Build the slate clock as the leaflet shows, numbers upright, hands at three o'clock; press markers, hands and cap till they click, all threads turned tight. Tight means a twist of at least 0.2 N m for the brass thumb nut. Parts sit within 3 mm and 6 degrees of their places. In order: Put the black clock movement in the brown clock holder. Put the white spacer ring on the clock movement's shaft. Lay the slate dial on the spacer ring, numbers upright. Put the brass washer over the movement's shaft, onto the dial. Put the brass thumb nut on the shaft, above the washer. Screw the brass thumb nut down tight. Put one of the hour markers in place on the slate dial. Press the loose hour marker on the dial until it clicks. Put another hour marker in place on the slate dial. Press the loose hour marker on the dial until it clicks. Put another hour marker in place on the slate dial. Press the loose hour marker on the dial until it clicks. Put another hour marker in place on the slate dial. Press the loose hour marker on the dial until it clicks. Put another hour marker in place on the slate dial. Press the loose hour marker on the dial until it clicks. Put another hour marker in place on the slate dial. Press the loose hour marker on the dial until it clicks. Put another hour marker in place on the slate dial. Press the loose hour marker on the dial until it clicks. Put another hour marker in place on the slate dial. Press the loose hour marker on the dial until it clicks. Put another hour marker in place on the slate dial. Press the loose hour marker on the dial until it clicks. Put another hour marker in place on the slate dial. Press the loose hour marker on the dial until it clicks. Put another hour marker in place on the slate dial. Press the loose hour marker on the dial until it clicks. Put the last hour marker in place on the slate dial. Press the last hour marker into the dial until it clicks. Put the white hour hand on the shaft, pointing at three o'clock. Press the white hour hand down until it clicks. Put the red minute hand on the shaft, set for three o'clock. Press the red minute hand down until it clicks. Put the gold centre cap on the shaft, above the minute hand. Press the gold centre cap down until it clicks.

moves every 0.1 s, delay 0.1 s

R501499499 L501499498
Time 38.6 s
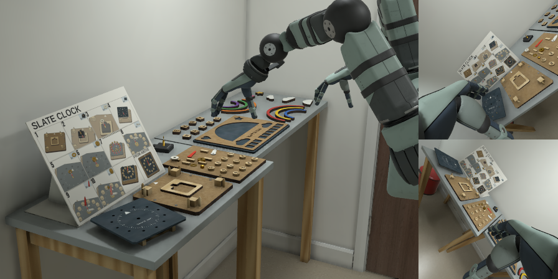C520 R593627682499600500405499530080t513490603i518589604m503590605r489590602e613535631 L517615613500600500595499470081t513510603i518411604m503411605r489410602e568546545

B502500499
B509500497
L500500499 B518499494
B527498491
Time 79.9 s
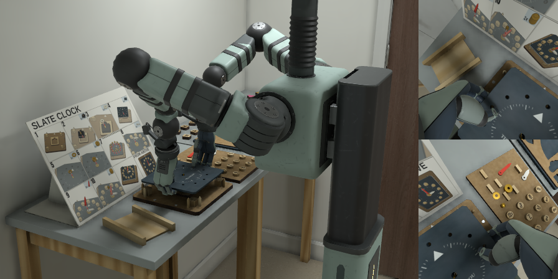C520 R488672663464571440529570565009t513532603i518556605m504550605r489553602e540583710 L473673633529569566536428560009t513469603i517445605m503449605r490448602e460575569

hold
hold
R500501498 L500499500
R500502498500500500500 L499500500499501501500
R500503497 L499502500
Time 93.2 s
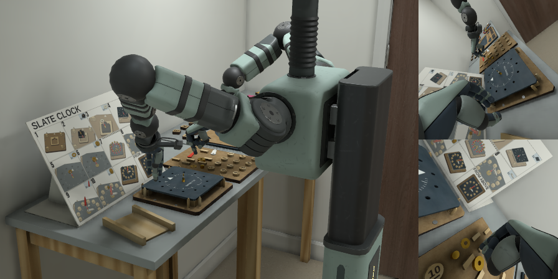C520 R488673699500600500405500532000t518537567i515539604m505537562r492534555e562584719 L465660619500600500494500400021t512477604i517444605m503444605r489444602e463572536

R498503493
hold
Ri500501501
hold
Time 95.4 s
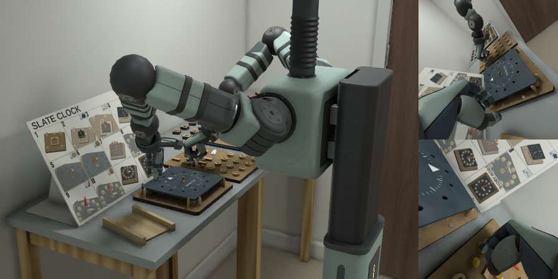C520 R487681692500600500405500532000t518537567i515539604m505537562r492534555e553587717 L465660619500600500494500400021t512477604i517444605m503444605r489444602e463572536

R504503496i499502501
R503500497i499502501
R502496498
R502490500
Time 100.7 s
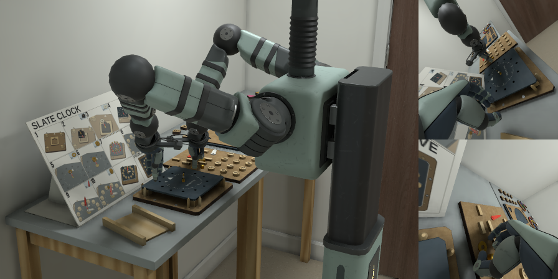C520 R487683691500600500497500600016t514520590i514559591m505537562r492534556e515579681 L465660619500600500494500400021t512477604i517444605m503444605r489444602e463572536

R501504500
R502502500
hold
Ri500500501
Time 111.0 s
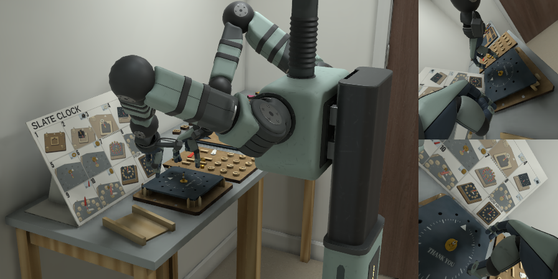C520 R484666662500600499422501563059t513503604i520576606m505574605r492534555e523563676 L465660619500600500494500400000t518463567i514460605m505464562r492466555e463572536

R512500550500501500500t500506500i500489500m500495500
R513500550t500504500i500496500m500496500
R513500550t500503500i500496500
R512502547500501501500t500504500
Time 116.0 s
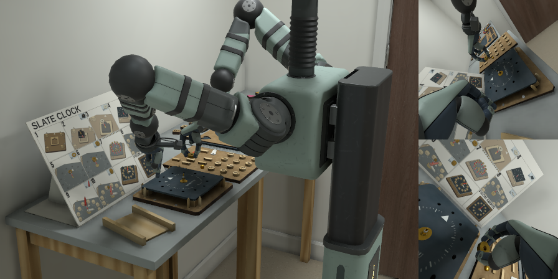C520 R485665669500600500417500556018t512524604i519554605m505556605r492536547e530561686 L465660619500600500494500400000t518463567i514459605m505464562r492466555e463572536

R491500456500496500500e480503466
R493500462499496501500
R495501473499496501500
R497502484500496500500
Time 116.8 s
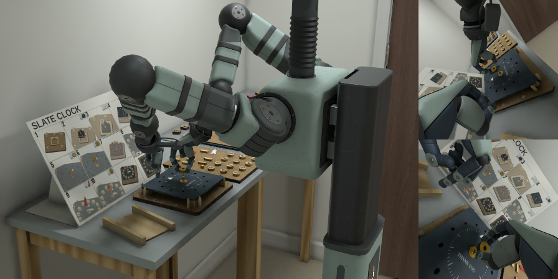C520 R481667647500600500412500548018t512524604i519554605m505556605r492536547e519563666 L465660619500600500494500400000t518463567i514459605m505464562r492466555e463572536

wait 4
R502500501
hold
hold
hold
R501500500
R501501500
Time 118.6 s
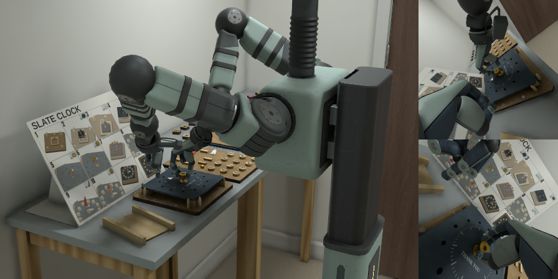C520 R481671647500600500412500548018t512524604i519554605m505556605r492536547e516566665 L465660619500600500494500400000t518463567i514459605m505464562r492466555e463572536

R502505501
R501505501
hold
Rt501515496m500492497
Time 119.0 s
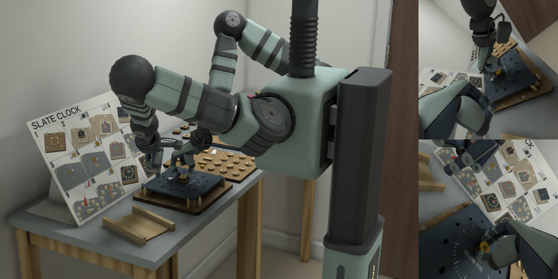C520 R481673647500600500412500548018t512524604i519554605m505555605r492536547e515568665 L465660619500600500494500400000t518463567i514459605m505464562r492466555e463572536

Rt501517494i500495498m500491496
Rt501513497i500497499m500493498
Rt501516495i500495498m500491497
R502500501500505500500t501518494i499494498
R503500502500511500500t501519493m500490496
R503500502501516500500i499493499m500489496
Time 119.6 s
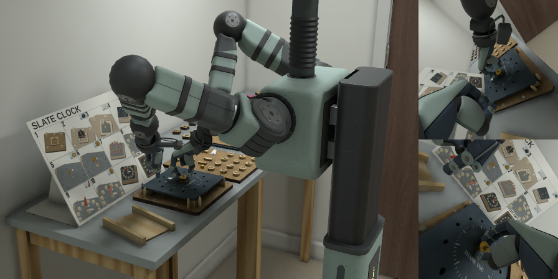C520 R481673647500600500414500551017t513524604i520553605m505555605r492536547e515568664 L465660619500600500494500400000t518463567i514459605m505464562r492466555e463572536

R502500502501518500500t501514496i499495499m500492497
R502500502500513500500t500505499i500498499m500497499
R503500502500507500500t500499500i500500499m499500500
R503500502500503500500i500501500m500501500
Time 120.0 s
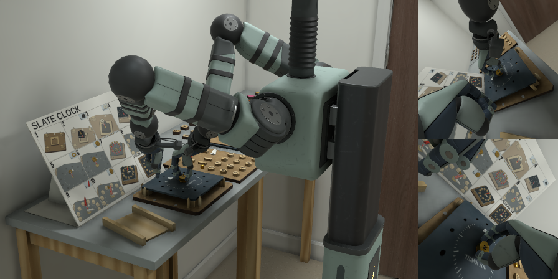C520 R481673648500600500427500569018t513524604i520553605m505556605r492536547e513569658 L465660618500600500494500400000t518463567i514459605m505464562r492466555e463572536

R502500501t500499500
Ri500501500m500501500
Rt499498500i500503500m500503500
Rt499497500
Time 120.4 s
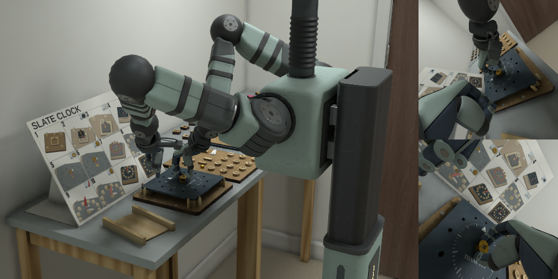C520 R481673648500600500429500571022t513522604i520556605m505557605r492536547e513570658 L465660619500600500494500400000t518463567i514459605m505464562r492466555e463572536

hold
R501500500500496500500i500502500m500501500r500499502
R501500500500477500500m500501500r500499504e505498523
R501500500499458499500i500502500r500498505e514491540
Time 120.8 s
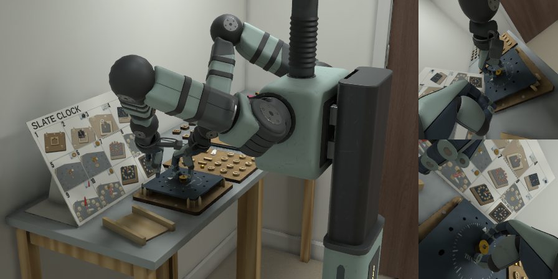C520 R481674648500600500424500565027t512519604i520559605m505559605r492535548e513570658 L465660619500600500494500400000t518463567i514459605m505464562r492466555e463572536

R503500501499455499500t500499500r500499505e520484539
R503499501499458500500r500499504e522484531
R502499499499459500500r500500503e521487528
R500498499499459501500e518495530
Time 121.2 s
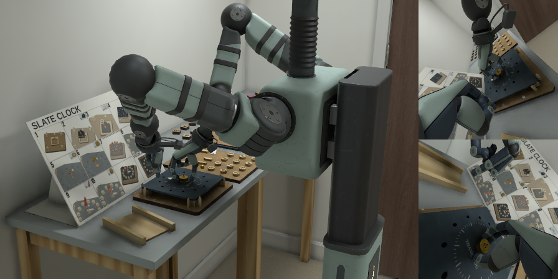C520 R481674648501600501400501506029t512518604i520560605m505560605r492534554e520564673 L465660619500600500494500400000t518463567i514459605m505464562r492466555e463572536

R500498500499459501500
R500499500498455500500
R501500500498450500500
R501499500499446500500
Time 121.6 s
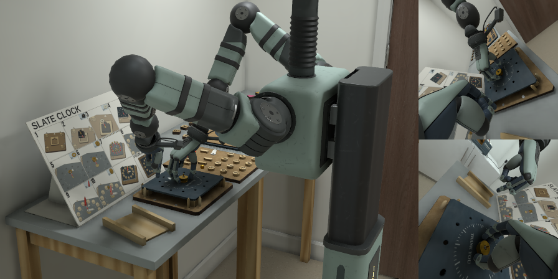C520 R481674648500600501417501444029t512518604i520560605m505560605r492534555e527564686 L465660619500600500494500400000t518463567i514459605m505464562r492466555e463572536

R501499500499445500500
R500499499499446500500
R501499500500447500500
R502499500500447500500
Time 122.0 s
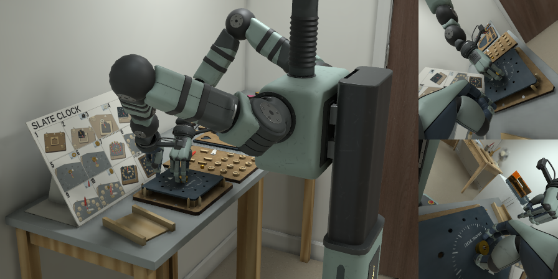C520 R481673648500600500485500401029t512518604i520560605m505560605r492534555e524569687 L465660619500600500494500400000t518463567i514459605m505464562r492466555e463572536

R501500500499447499500
R501500500500447499500t500504500i500497500m500496500
R502499500500447500500i500496500
R502499499500465500500t500504500i500496500m500496500
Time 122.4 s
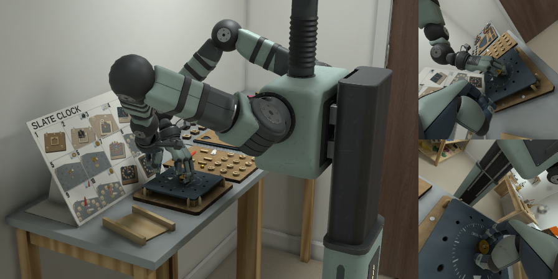C520 R481673648500600500562500422026t512520604i520559605m505558605r492534555e514575674 L465660619500600500494500400000t518463567i514459605m505464562r492466555e463572536

R502500499500489500500t500504500i500496500m500497500
R502500501500503500500t500503500i499500500m500499500
R502500502500507500500t501509498i499497499m500497499r500500499
R502500501500520500500t502513496i499495498m500496498r500500497
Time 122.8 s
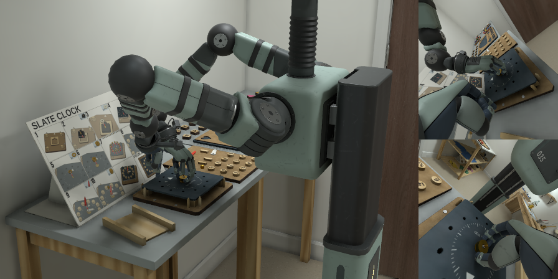C520 R481674648500600500575500433021t512522604i520556605m505555605r492534555e511577667 L465660619500600500494500400000t518463567i514459605m505464562r492466555e463572536

R502500500500538500500t502508498i500497499m500498499
R503499500500549500500t502509498i499497500m500497499
R503499500500552500500t502511497i499496499m500496499r500500498
R503499499500552500500t503513496i499494498m500495498r500500498e524489531
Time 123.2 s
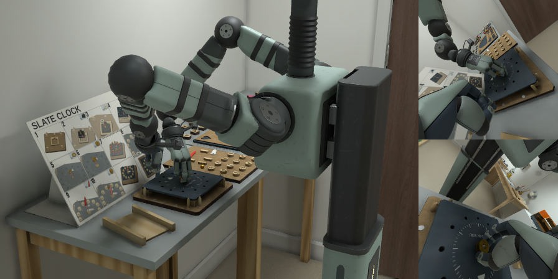C520 R481674648500600500526500403019t511523604i520555605m505554604r492534552e516574678 L465660619500600500494500400000t518463567i514459605m505464562r492466555e463572536

R502500499500552500500t504515495i499493498m500494497r500500498
R502500499500552500500t504517494i499493498m500493497r500500498
R502499499500552500500i499493498r500500498
R502499498500552500500r500501498
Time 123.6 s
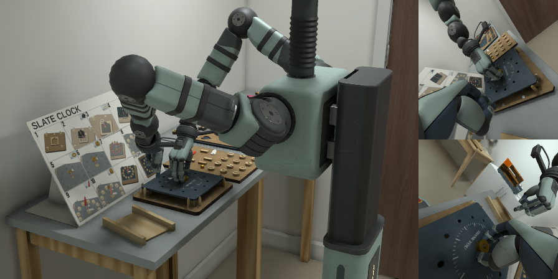C520 R481674648500600500450500414017t511524603i519555605m505554604r492534550e526569688 L465660619500600500494500400000t518463567i514459605m505464562r492466555e463572536

R502499498501552500500i499492498
R502499498501549500500e492490480
R502499499501544501500e489497481
R502499499501541501500r500501499e486504482
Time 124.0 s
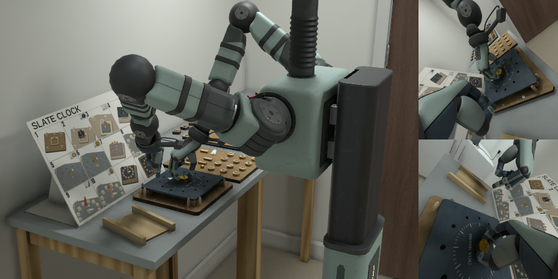C520 R481674648501600500404501471017t511525603i520555605m505554604r492535548e526564684 L465660619500600500494500400000t518463567i514459605m505464562r492466555e463572536

R501499499500540500500e481510478
R501499499500540501500e476515474
R500499499501542501500e474520468
R500498499501548501500e476517458
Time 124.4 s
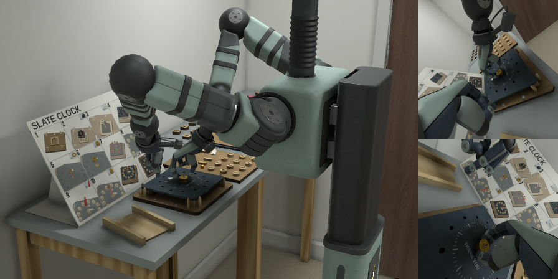C520 R481674648501600499405501530017t512525603i520555605m505554604r492536547e519567676 L465660619500600500494500400000t518463567i514459605m505464562r492466555e463572536

R500498499501541501500t502508498i499496499m500496499
R500498499501523501500t500501500i500501500m500500501
Rt500499500m500501500
R501498501500502500500i500501500
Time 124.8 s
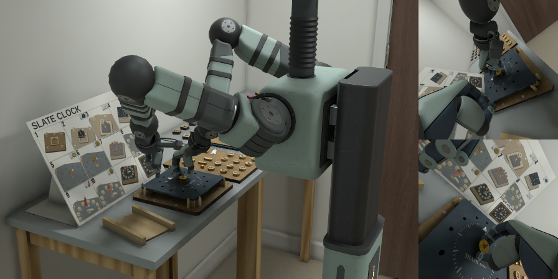C520 R481674648500600500429500570020t511523604i520556605m505555605r492536547e512572662 L465660618500600500494500400000t518463567i514459605m505464562r492466555e463572536

R501499500t501500500i500501500m500501499
Rt501500500i500501500
Rt501498500i500503500m500503500
Ri500502500
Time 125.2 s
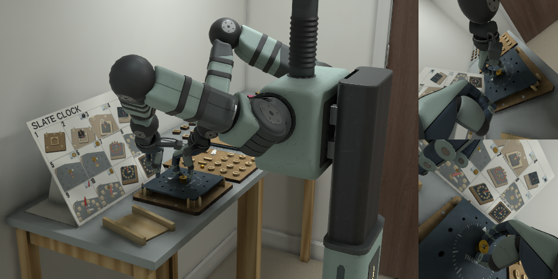C520 R481674648500600500429500571022t511522604i520557605m505556604r492536547e512572661 L465660619500600500494500400000t518463567i514459605m505464562r492466555e463572536

R501499501500497500500t501498499
R502500501500479500500t501498500m500501500r500499503
R502500501500459500500i500501500m500502500r500499504e515492538
R502500501499455500500m500502501r500499505e522484541
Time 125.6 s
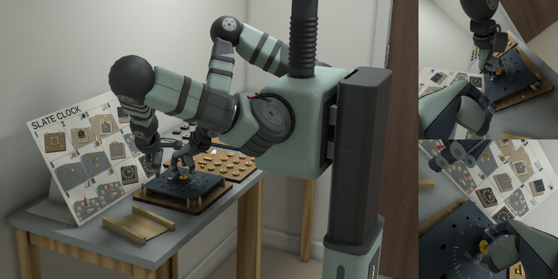C520 R481674648501600500415501553027t512519603i520559605m505559604r492535549e513571664 L465660618500600500494500400000t518463567i514459605m505464562r492466555e463572536

R502500501499458500500t500499501r500499505e524483534
R502499499499459500500r500499504e523486529
R501499499499459500500e520490524
R500498499499459501500e516497523
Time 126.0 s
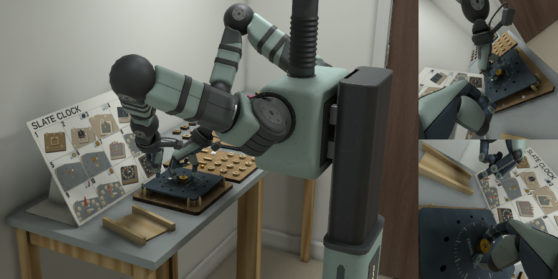C520 R481674648501600501400501492030t512518604i520560605m505560605r492534554e522565679 L465660619500600500494500400000t518463567i514459605m505464562r492466555e463572536

R500498500499455501500
R500499500499450500500
R501500501498447500500
R501499500498446500500r500500501
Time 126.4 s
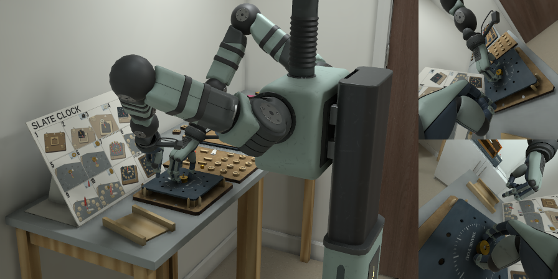C520 R481674648500600501429501429030t512518605i520560605m505560605r492534555e528566688 L465660619500600500494500400000t518463567i514459605m505464562r492466555e463572536

R501499500499446500500
R501499500500446500500
R501500500500446500500
R501499499500447500500t501501500i500501500m500499500
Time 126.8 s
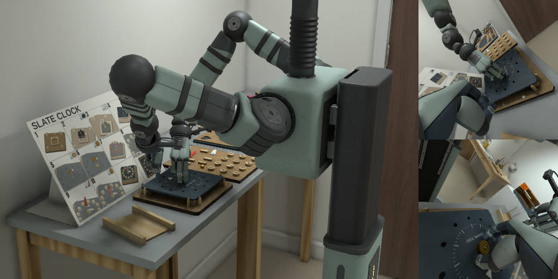C520 R481674648499600500504500400030t512518605i520560605m505560605r492534556e522571685 L465660619500600500494500400000t518463567i514459605m505464562r492466555e463572536

R502499500500447499500t501504500i500497500m500496500
R502499500500447499500t500505500i500496500m500495500
R502499500500463500500t500505500m500495500
R502500500500487500500t500504500i500496500
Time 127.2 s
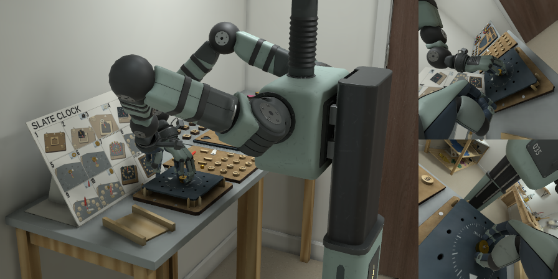C520 R481674648500600500574500432023t513521605i520557605m505556605r492534556e512576670 L465660619500600500494500400000t518463567i514459605m505464562r492466555e463572536

R502500501500502500500t500505499i500499500m500498499r500500499
R502500501500506500500t501511497i500497499m500496498r500500498
R502500500500518500500t501512497i499497499r500500497
R502500500500537500500t502513496i499495498m500495497
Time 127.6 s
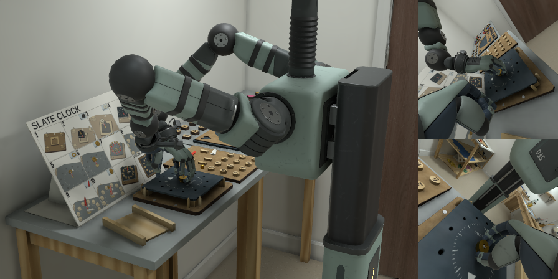C520 R481674648500600500572500430019t512523604i520556605m505555605r492534554e511577668 L465660619500600500494500400000t518463567i514459605m505464562r492466555e463572536

R502500500500549500500t503514496m500494498r500500498
R503500500500551500500t503516495i499494498m500493497r500500498
R503499499500551500500t503518494i499493498r500500498
R503500499500552500500m500492497r500500498e523490527
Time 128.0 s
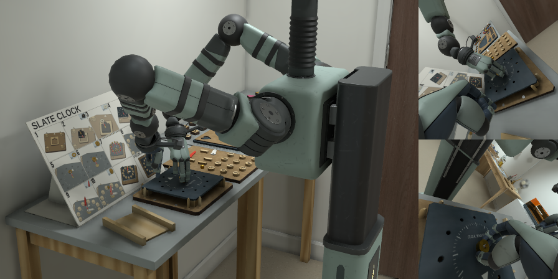C520 R481674648500600500508500400018t512524604i519555604m505554604r492534552e518573681 L465660619500600500494500400000t518463567i514459605m505464562r492466555e463572536

R502500499500552500500r500500498
R502499499500552500500t504518494r500500498
R502499498501552500500m499492497r500501498
R502500498501552500500
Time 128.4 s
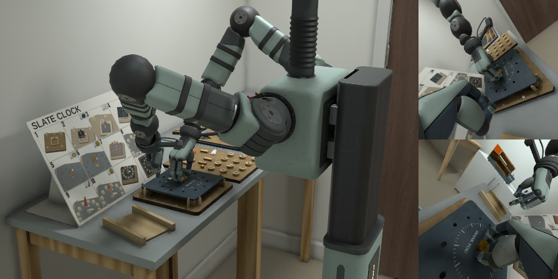C520 R481674648500600500435500424017t512525604i519555604m506554604r492534549e527568690 L465660619500600500494500400000t518463567i514459605m505464562r492466555e463572536

R502500499500548500500
R501499499500544501500i499492498r500501499e489496481
R501500499501541500500e486504483
R501500499501540500500e480511478
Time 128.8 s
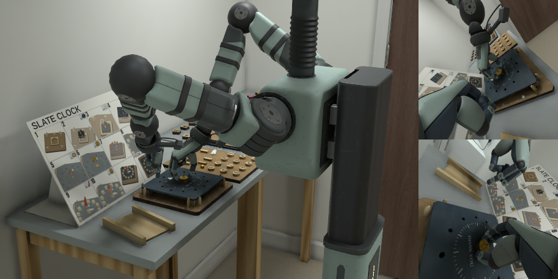C520 R481674648501600500401500484017t512525604i519556605m505554604r492535548e525564683 L465660619500600500494500400000t518463567i514459605m505464562r492466555e463572536

R501499499501540501500e476516474
R500499499501542501500e474520470
R500499499501547500500
R500498499501542501500t502510498i500495499m500496499e482511460
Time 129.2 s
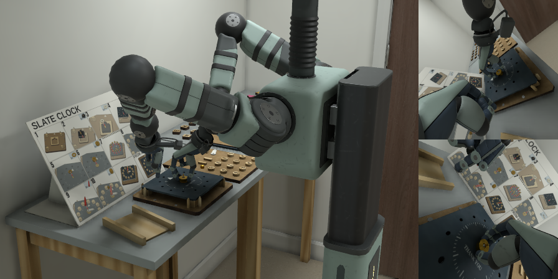C520 R481674648501600499411501545017t513525604i519556605m505554604r492535547e516570673 L465660619500600500494500400000t518463567i514459605m505464562r492466555e463572536

R500498500501524501500t500501500i500499500m500499500
R500499500501509500500t500500499i500501500m500501500
R501499500501503500500t501500500
Rt501500500i500502500m500501500
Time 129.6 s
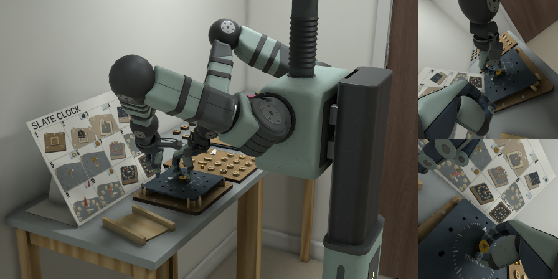C520 R481674648501600500429500570021t512522604i520556605m505555605r492535547e512573662 L465660619500600500494500400000t518463567i514459605m505464562r492466555e463572536

Rt501500500i500502500m500501500
Rt501498500i500503500m500503500
Ri500502500
R501499501500498500500i499500500
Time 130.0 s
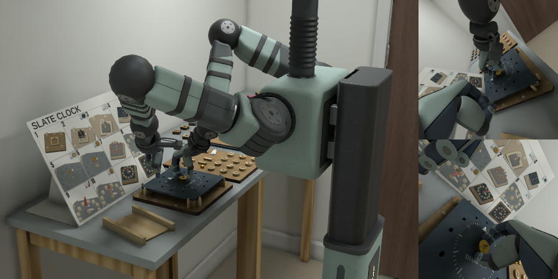C520 R481674648500600500429500571025t512521604i520559605m505557605r492535547e512573661 L465660619500600500494500400000t518463567i514459605m505464562r492466555e463572536

R501500501499480500500t500498500i500499500m500502500r500499503
R502501501499461500500i500501500r500499504
R503500501499455500500r500498505e522484540
R503500501499457500500t500499500m501501500r500499505e525481532
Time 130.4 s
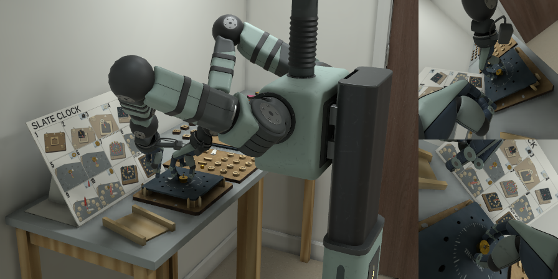C520 R481674648501600500408501539028t513519604i519559605m505560605r492534551e514571670 L465660619500600500494500400000t518463567i514459605m505464562r492466555e463572536

R502499499499459500500e524485529
R501499499499459500500e520490525
R500499499499459500500e515495518
R500499500499455501500e511503519
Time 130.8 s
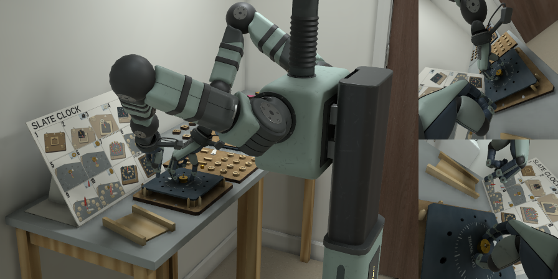C520 R481674648501600501402501479029t513519604i519560605m506560605r492533555e524564681 L465660619500600500494500400000t518463567i514459605m505464562r492466555e463572536

R501499500499450500500r500500501
R501499500498447500500
R501499500498446500500
R501499500499445500500
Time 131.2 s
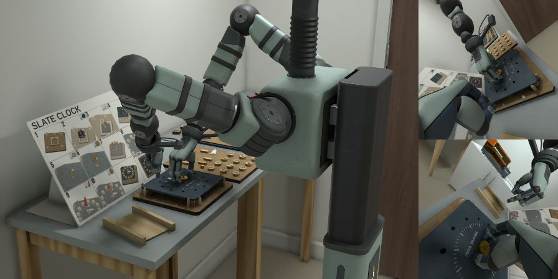C520 R481674648500600500443500418029t513518604i519560605m506560605r492533555e527566688 L465660619500600500494500400000t518463567i514459605m505464562r492466555e463572536

R501500500500446500500
R501500500500447500500
R501499500499447500500
R502499500500447499500t500503500i501498500m500497500
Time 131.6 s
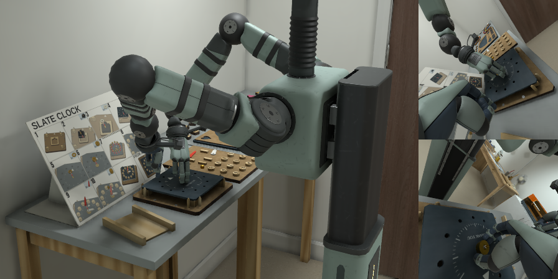C520 R481674648499600500522500402029t513518604i519560605m506560605r492533556e519572681 L465660619500600500494500400000t518463567i514459605m505464562r492466555e463572536

R502499500500447499500t500505500i501497500m500496500
R501499499500460500500i500496500m500496500
R502500499500484500500t500504500i500496500m500496500
R502500501500501500500t500499500
